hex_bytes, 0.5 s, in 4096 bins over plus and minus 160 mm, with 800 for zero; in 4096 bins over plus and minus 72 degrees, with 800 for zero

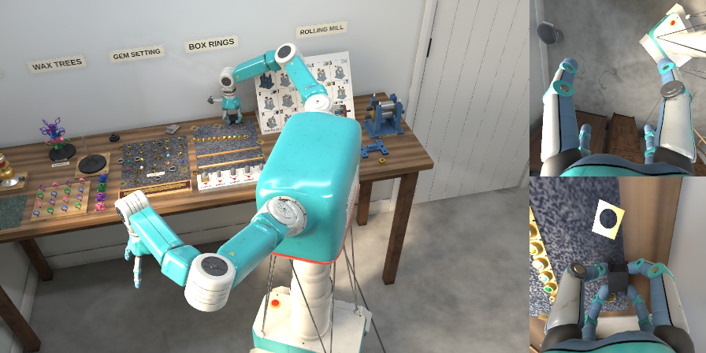R -204 1229 1755, 0 100 0, 65 0 76, 35, tips 0 -24 122, 25 0 122, 0 25 122, -24 0 122. L -360 1025 805, -1 100 0, 31 0 95, 126, tips 0 73 123, 73 0 123, 0 -73 123, -73 0 123. Base. Camera 1252, -3 67 74, 100 5 0

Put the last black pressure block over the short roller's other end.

7D07EB62F7FF7FE815D5A800800800800800800800800800800800800804800801800800800000800800800800800800800800800800800800800800800
